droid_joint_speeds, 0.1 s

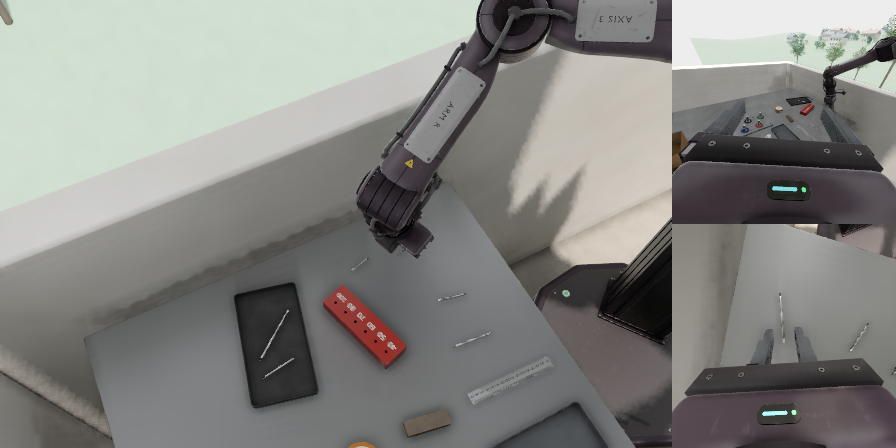R joints 74 77 -110 69 -75 12 98, 291 -566 860, -32 9 -94, 27 96 0, 30. L joints 11 39 5 118 -64 20 -130, 476 104 1210, 30 -95 -7, -95 -30 -2, 110. Torso joints 815. Camera 830 -417 1867, -44 -24 -87, -46 89 -1

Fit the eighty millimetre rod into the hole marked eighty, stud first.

[-0.07, -0.02, -0.01, -0.03, 0.08, 0.02, 0.00, 0.73, 0.00, 0.00, 0.00, 0.00, 0.00, 0.00, 0.00, 0.00, -0.001]
